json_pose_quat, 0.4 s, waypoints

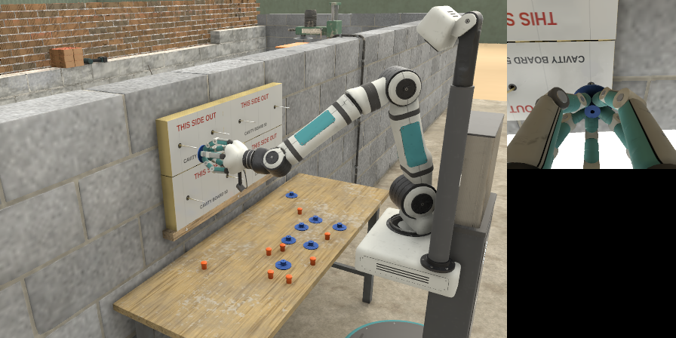R 647 274 425, 100 2 -5, 3 57 82, 14, tips 0 -15 146, 15 -5 146, 9 13 146, -9 12 146, -13 -5 146. Base. Camera -205 1345 882, 50 -79 -35, -85 -53 -2
{"arm": {"position": [0.647, 0.274, 0.425], "rotation": [0.608, 0.327, 0.646, 0.325], "gripper": 0.014, "thumb": [0.000, -0.015, 0.146], "index": [0.015, -0.005, 0.146], "middle": [0.009, 0.013, 0.146], "ring": [-0.009, 0.012, 0.146], "little": [-0.013, -0.005, 0.146]}, "base": [0.000, 0.000, 0.000]}

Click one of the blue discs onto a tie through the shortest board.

{"arm": {"position": [0.656, 0.277, 0.439], "rotation": [0.630, 0.325, 0.630, 0.319], "gripper": 0.000, "thumb": [0.000, -0.006, 0.141], "index": [0.002, 0.000, 0.139], "middle": [0.002, 0.001, 0.139], "ring": [-0.002, 0.002, 0.139], "little": [-0.001, -0.001, 0.139]}}
